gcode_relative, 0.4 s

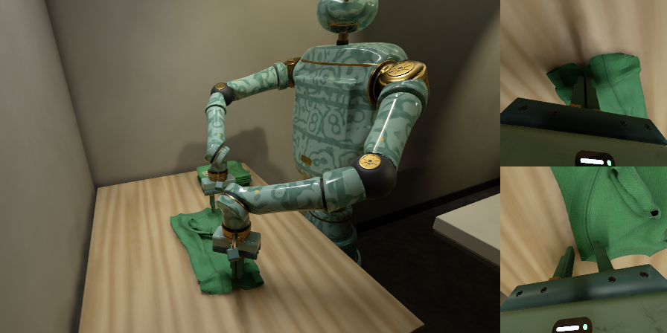R 455 -81 31, 1 1 -100, 100 -7 1, 36. L 517 226 32, 0 -1 -100, 75 -66 0, 2. Base. Camera 717 712 560, -40 -82 -40, -90 44 0

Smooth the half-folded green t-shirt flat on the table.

T1 G91 G1 X0.8 Y0.1 Z-7.6
T2 G91 G1 X0.0 Y0.0 Z0.0 A0.0 B0.0 C0.0 S0.0
